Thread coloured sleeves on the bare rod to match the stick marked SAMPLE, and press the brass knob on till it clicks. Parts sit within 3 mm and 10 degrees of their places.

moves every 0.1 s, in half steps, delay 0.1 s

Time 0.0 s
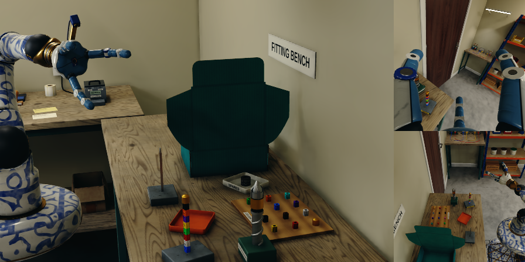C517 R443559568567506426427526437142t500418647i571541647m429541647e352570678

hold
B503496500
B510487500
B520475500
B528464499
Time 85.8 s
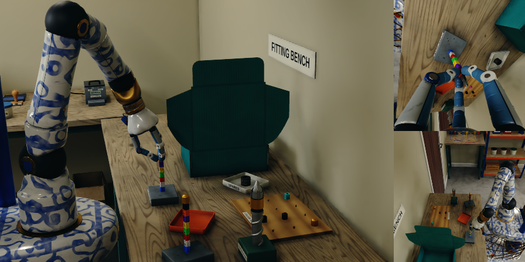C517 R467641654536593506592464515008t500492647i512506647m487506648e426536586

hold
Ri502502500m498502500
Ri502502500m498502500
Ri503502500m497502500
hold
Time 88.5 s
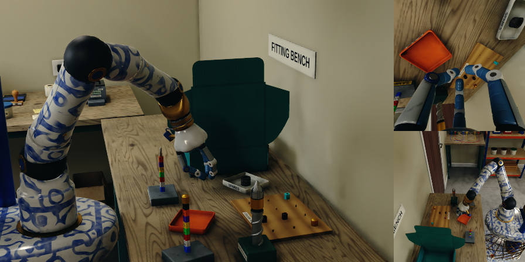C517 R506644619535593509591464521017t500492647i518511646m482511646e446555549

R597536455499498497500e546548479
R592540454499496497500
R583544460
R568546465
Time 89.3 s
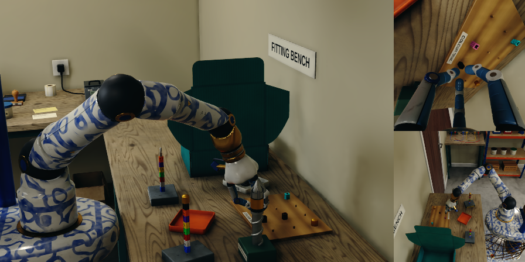C517 R534660605536593509590463523017t500492647i518511646m482511646e460571544

hold
hold
R502504501501498498500
R503508502
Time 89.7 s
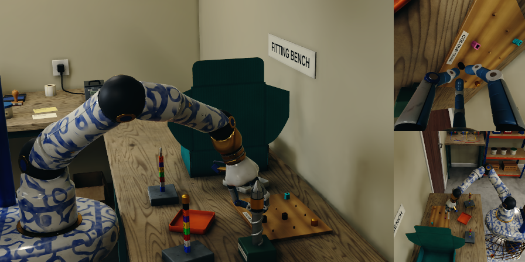C517 R534661605536593509590462524017t500492647i518511646m482511646e460571544

R506516502
R509522504
R509526504
R509524504
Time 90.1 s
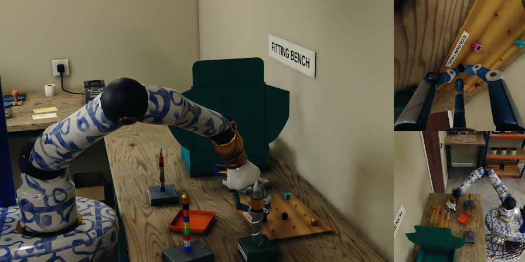C517 R535664605537592510589462524017t500492647i518511646m482511646e461573544

R508518503
R504512501
R502504501
hold
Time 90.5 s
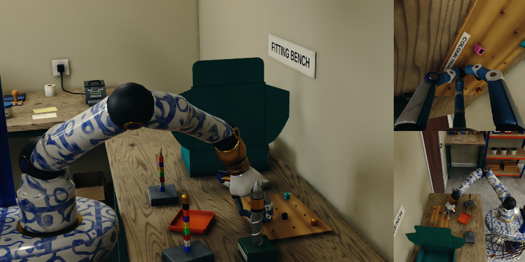C517 R537668606537592510589462524016t500493646i518511646m482511646e464575545

hold
R500500500
Ri498498500m502498500
hold
Rt500499500i498498500m502498500
Rt500498501i497499500m503499500
Ri497499500m503499500
Ri497499500m503499500
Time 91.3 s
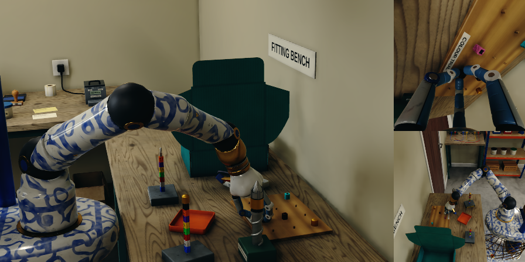C517 R537668606537592510589462524011t500492646i514509646m486509646e464575545

Ri498498500m502498500
Rt500498501i498498500m502498500
Ri498498500m502498500
Rt500497502i497499500m503499500
Rm503499500
Ri497499500
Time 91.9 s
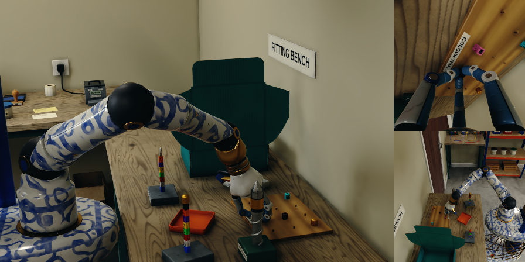C517 R537668606537592510589462524008t500492647i513507647m487507647e464575545

Rt500497501i496499500m504499500
R500500500m504499499
R500492500t500498500
R497478501
R493454503t500502499
R487432508
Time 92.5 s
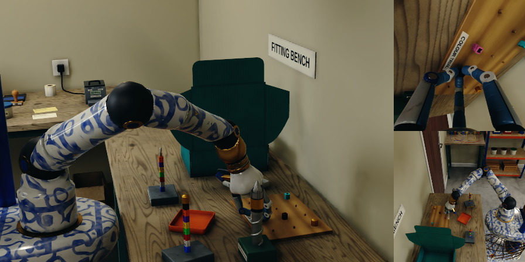C517 R536665606537592510589462524009t500490647i513507649m488507648e462573545

R473418518501502498500
R458412529
R443418541501502498500
R433426548502502497500
